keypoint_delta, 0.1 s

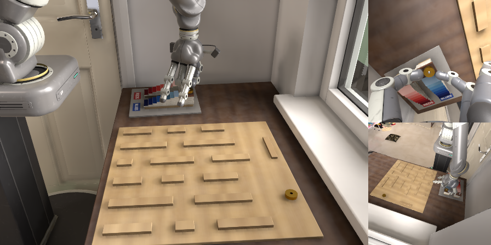R 6 477 1048, -1 100 0, -44 0 -90, 26, tips 0 -26 158, 30 123 158, 0 23 160, -30 124 157. Camera 548, -1 50 87, 100 2 0

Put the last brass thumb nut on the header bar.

R501479497503500505499500497t500498500i500502499m500502500r500500501
